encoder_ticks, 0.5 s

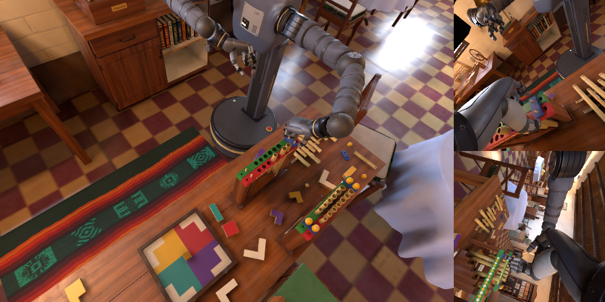R joints 99 5 -88 85 -31 37 53, 428 262 1123, 31 84 -44, -93 35 2, 14, tips 15 27 124, 15 67 125, 6 43 74, -10 40 66, -21 39 60. L joints 117 70 -120 53 137 -104 -109, 457 546 1017, 3 -3 -100, 6 100 -2, 38, tips 15 -10 125, 15 -84 125, 7 -43 71, -10 -41 62, -22 -40 55. Torso joints 650. Base. Camera 1035 707 1730, -42 -34 -84, -72 69 8
3171,2107,1042,3018,1691,2466,2651,14,15,27,124,15,67,125,6,43,74,-10,40,66,-21,39,60,3378,2850,679,2648,3602,864,809,38,15,-10,125,15,-84,125,7,-43,71,-10,-41,62,-22,-40,55,650,0,0,2048

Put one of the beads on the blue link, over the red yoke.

3171,2107,1042,3019,1691,2466,2651,14,15,26,124,15,67,125,6,44,74,-10,40,66,-21,39,59,3386,2847,686,2645,3597,852,817,39,14,-10,125,15,-83,126,7,-43,74,-10,-41,65,-22,-40,58,650,0,0,2048
